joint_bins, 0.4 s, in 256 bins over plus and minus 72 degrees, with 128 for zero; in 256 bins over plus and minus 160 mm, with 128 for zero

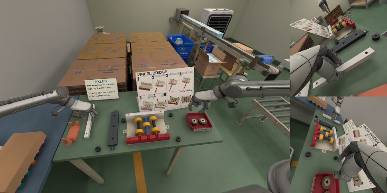R joints 62 97 -84 126 101 -27 -24, 501 -374 152, 0 0 -100, 56 83 0, 19, tips 15 26 134, 16 76 135, 7 47 80, -10 43 71. L joints 62 60 -77 89 117 -50 -64, 631 253 51, 0 0 -100, -2 100 0, 15, tips 16 -34 134, 26 -65 136, 6 -65 135, -11 -43 65. Torso joints 801. Base. Camera 138 -15 664, 71 -13 -69, -18 -98 0

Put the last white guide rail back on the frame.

128 128 128 128 128 128 128 47 128 128 128 128 128 128 128 128 128 128 128 128 143 140 116 158 112 147 174 1 127 128 128 128 128 128 128 128 128 128 127 126 127 128 128 128
